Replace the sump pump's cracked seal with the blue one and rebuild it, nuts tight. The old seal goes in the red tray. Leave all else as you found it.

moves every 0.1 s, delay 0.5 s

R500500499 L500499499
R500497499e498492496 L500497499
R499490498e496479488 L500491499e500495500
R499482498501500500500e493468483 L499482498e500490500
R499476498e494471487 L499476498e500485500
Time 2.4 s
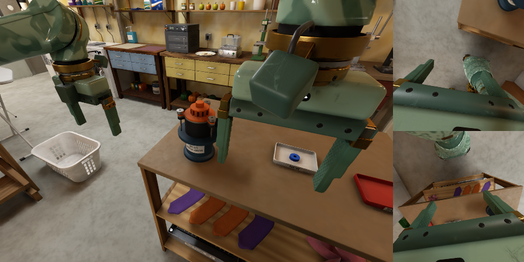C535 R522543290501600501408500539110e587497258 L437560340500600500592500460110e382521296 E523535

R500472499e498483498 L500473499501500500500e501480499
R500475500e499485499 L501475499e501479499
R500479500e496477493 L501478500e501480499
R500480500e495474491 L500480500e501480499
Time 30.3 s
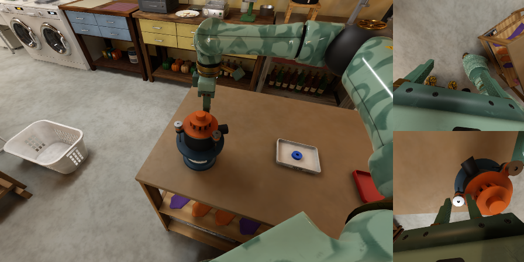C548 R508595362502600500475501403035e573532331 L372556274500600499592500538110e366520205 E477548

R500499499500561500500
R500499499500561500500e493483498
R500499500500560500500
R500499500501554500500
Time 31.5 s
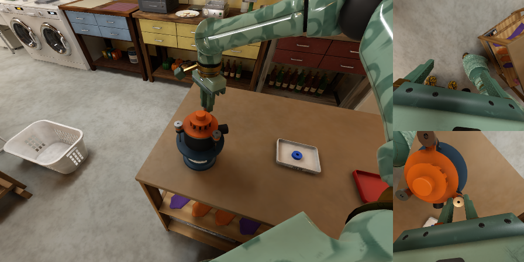C548 R508594362501600500449500586025e568515329 L372556274500600499592500538110e366520205 E477548

R500499500500446500500
R500499500500443500500
R500499500500443500500
R500499500500443500500e504511501
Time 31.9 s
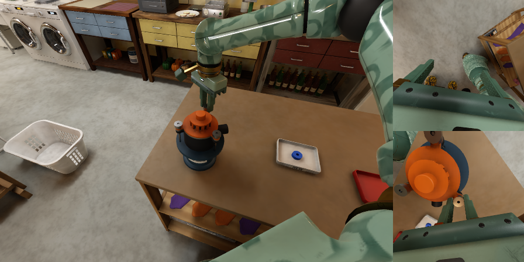C548 R508594362501600500435501576025e568516329 L372556274500600499592500538110e366520205 E477548

R499499500500443500500
R499499500500443500500
R499499500500443500500
R499499500500443500500
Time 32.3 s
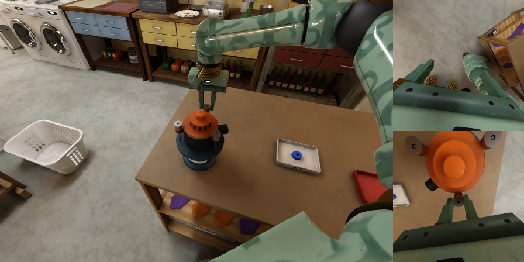C548 R508594362501600500400501508025e571522330 L372556274500600500592500538110e366520205 E477548

R499499500499442501500
R499499500499443501500
R499499499500443500500
R499499499500443500500e501510500
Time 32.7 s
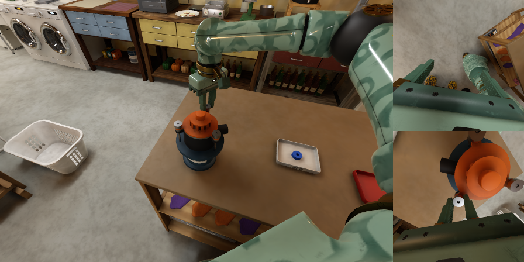C548 R508594362502600500421501439025e572527330 L372556274500600499592500538110e366520205 E477548

R499499499499443501500
R499499499499442501500
R499499499500443500500
R499499499500443500500
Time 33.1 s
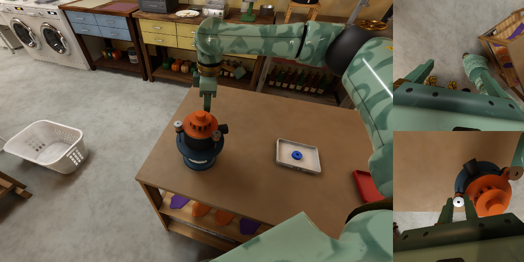C548 R508594362502600500503500400025e573533331 L372556274500600500592500538110e366520205 E477548

R499499498499443500500
R500500498499443500500
R500500499500443501500
R500500499500443501500
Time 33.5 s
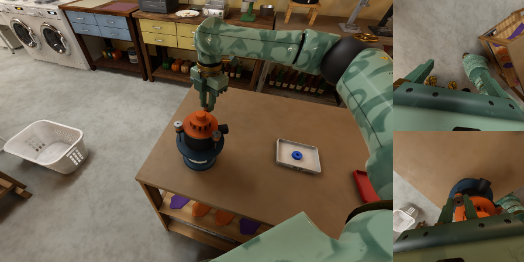C548 R508594362502600500577499436025e573538331 L372556274500600499592500538110e366520205 E477548

R500499499500443500500e499508499
R500499499500443500500
R501499499499447500500
R501499499499463500500
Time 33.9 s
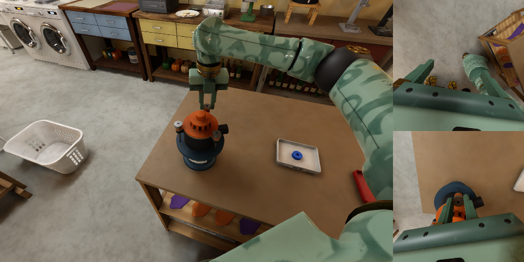C548 R508594362502600500599498514025e573543331 L372556274500600499592500538110e366520205 E477548

R501498499500481500500
hold
R501498499
hold
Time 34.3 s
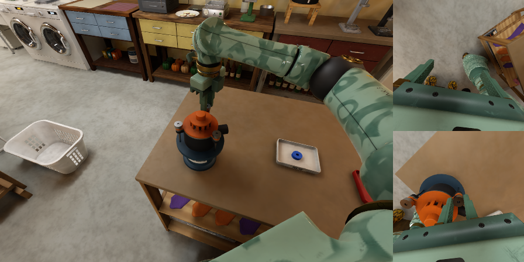C548 R508594362501600500556499583025e572547330 L372556274500600499592500538110e366520205 E477548

hold
hold
R501495499
R501491499
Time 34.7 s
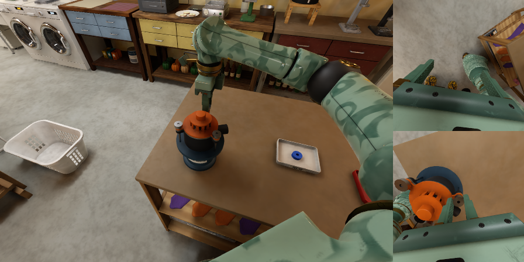C548 R508594362501600500533499594025e572549330 L372556274500600499592500538110e366520205 E477548

R501485499500503500500
R501480500500509500500
R503480501500522500500
R506486502500534500500
R510495505500544500500
R515502507500549500500
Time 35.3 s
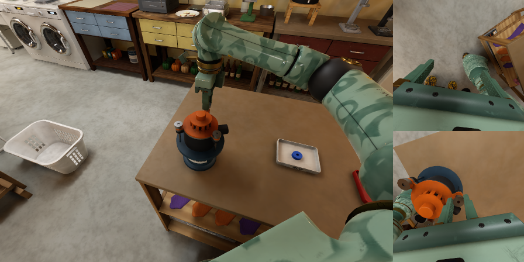C548 R508591362501600500534499594025e572548330 L372556274500600499592500538110e366520205 E477548

R519509509500552500500
R522514511500553500500
R526519513500553500500
R528523514500552500500
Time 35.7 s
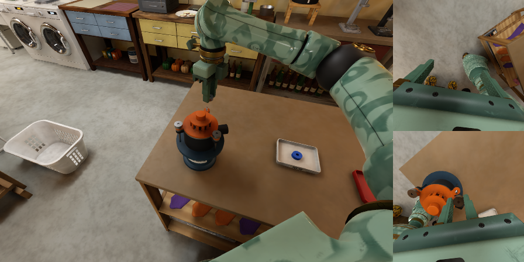C548 R510585363501600500566499575025e573542331 L372556274500600499592500538110e366520205 E477548

R529528514500553499500
R529531514501553499500
R528534514501553500500
R527537513501552500500
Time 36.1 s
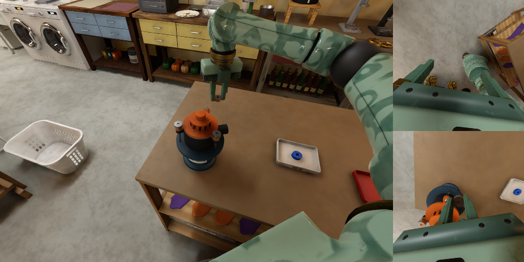C548 R519589367501600500600499508025e579539329 L372556274500600499592500538110e366520205 E477548

R525541513500552500500
R522544512500553500500
R517545509501552500500
R513546507501550500500e494514501
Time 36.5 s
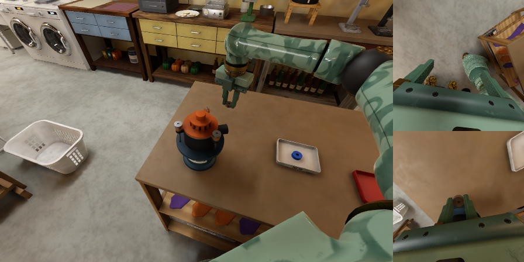C548 R531602373502600500576499435025e585542327 L372556274500600500592500538110e366520205 E477548

R509544505501542500500
R506538503501533500500
R502528501501519500500
R501518500500508500500
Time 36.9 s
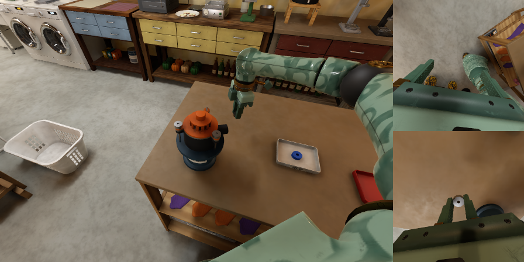C548 R541620378501600499508499400025e587548325 L372556274500600500592500538110e366520205 E477548

R499510499
R499504499
hold
hold
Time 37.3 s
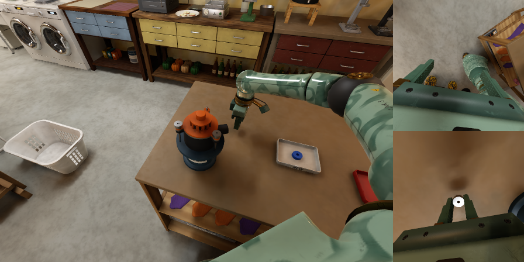C548 R545638380502600500454501411025e584554325 L372556274500600500592500538110e366520205 E477548

R500501500500500500510
hold
hold
hold
R500497499
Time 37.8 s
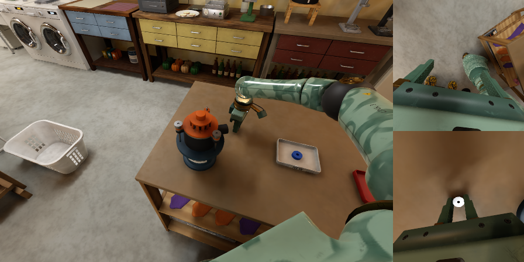C548 R545642380501600500451501413025e582557325 L372556274500600500592500538110e366520205 E477548

R500494499
R501485499500501500500
R500472499500503500500
R497459498500507500500
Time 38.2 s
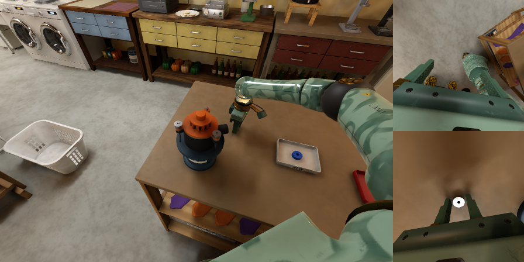C548 R545642380501600500450501413035e582557325 L372556274500600499592500538110e366520205 E477548

R494448495500513500500
R490442492499517500500
R484441489499520500500e506468500
R478443484499522500500
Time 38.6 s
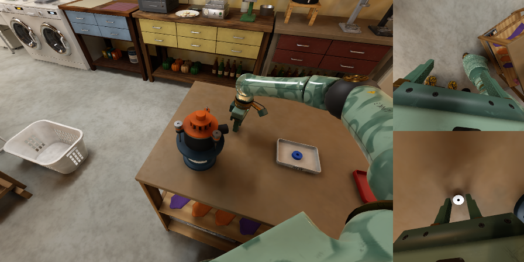C548 R545638380501600500449501414035e583556325 L372556274500600499592500538110e366520205 E477548

R472447480499523500500
R466452476499523500500
R460457473499524500500
R456463471499525500500
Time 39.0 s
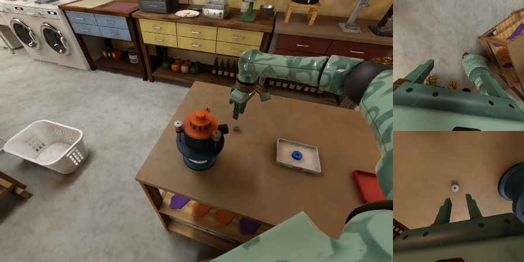C548 R541615378501600500433501426035e588546325 L372556274500600499592500538110e366520205 E477548

R454468469499526500500
R452474467499527500500
R450481466499528500500
R449488466499530500500
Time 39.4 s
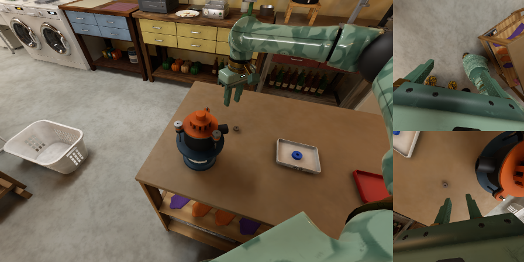C548 R529594370501600501412501452035e587534326 L372556274500600499592500538110e366520205 E477548

R451496468500533500500
R460504473500533500500
R470510479500531500500
R481511487500524501500
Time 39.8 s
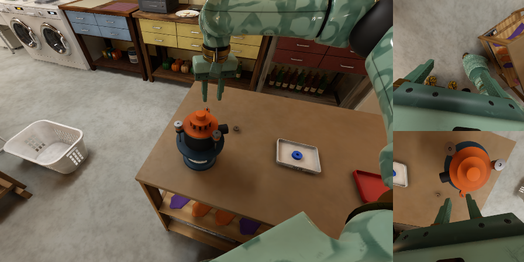C548 R509581357501600501401501489035e577522328 L372556274500600499592500538110e366520205 E477548

R491509494500516501500
R497506498500509501500
hold
hold
